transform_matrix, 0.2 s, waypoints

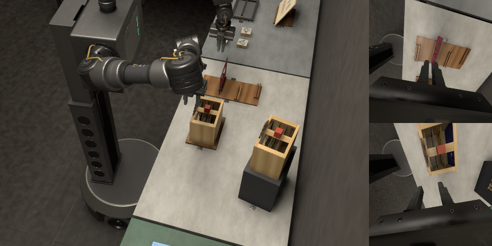R 397 -144 251, 0 0 -100, 99 -13 0, 38. L 476 250 223, 0 0 -100, 99 -12 0, 9. Camera 543 -1246 1428, -10 64 -76, 99 16 0
right matrix: 0.128 0.992 0.001 0.397 0.992 -0.128 0.002 -0.144 0.002 0.001 -1.000 0.251; gripper: 0.038
left matrix: 0.124 0.992 0.001 0.476 0.992 -0.124 0.001 0.250 0.001 0.001 -1.000 0.223; gripper: 0.009

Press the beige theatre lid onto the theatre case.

done
